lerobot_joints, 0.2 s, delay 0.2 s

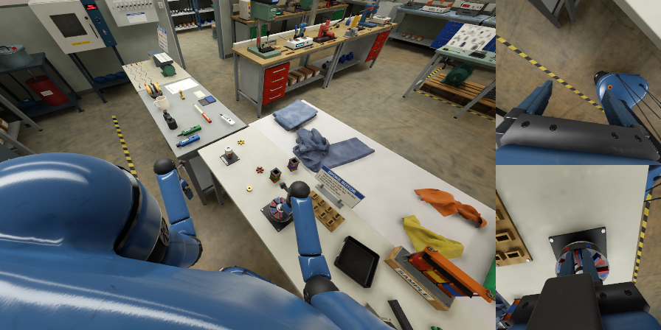R joints -27 13 93 0 -105 147, 467 -22 86, 0 0 -100, -86 51 0, 18. L joints 47 5 111 1 -112 129, 342 495 131, 5 4 -100, -7 -100 -5, 94. Torso joints 793. Base. Camera 100 31 862, 57 25 -78, 40 -92 0
{"right_j1.pos": -26.6, "right_j2.pos": 12.7, "right_j3.pos": 92.6, "right_j4.pos": 0.0, "right_j5.pos": -105.3, "right_j6.pos": 147.2, "right_grip.pos": 19, "left_j1.pos": 47.2, "left_j2.pos": 4.7, "left_j3.pos": 111.2, "left_j4.pos": 0.5, "left_j5.pos": -112.3, "left_j6.pos": 128.8, "left_grip.pos": 100, "t1.pos": 792.6, "forward.pos": 0.0, "left.pos": 0.0, "turn_left.pos": 0.0}

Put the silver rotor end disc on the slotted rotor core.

{"right_j1.pos": -26.5, "right_j2.pos": 13.6, "right_j3.pos": 98.2, "right_j4.pos": 0.0, "right_j5.pos": -111.5, "right_j6.pos": 147.1, "right_grip.pos": 19, "left_j1.pos": 47.2, "left_j2.pos": 4.7, "left_j3.pos": 111.2, "left_j4.pos": 0.5, "left_j5.pos": -112.3, "left_j6.pos": 128.8, "left_grip.pos": 100, "t1.pos": 792.5, "forward.pos": 0.1, "left.pos": 0.1, "turn_left.pos": 0.0}
